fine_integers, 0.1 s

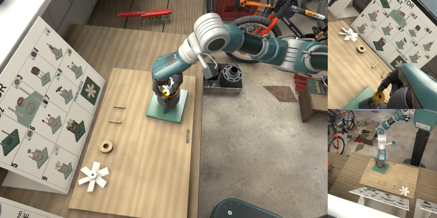R 515 -154 138, 0 0 -100, 89 45 0, 9, tips 12 30 124, 19 64 126, 6 45 69, -10 41 62, -22 41 57. Camera 365 280 721, 19 -53 -83, -93 -37 3
51529,-15372,13807,-16384,-26767,-44,938,1212,2980,12392,1852,6360,12572,645,4475,6867,-976,4125,6239,-2177,4057,5673

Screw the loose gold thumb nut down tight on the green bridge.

51456,-15358,13855,-16388,-26764,-30,0,1704,3434,12244,1579,5933,12423,644,4469,6834,-979,4122,6194,-2156,4059,5686
